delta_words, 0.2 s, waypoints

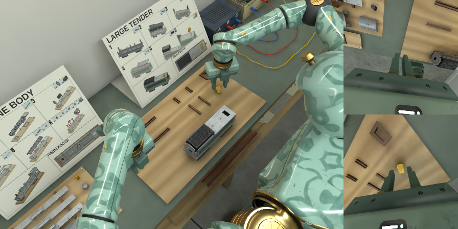R 141 899 727, 1 100 0, 97 -1 23, 34. L -129 769 340, 0 100 0, 70 0 71, 10. Base. Camera 948, -4 83 55, 100 4 0

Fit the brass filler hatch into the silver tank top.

R down 3 tipaway 0 L right 0 B500500500
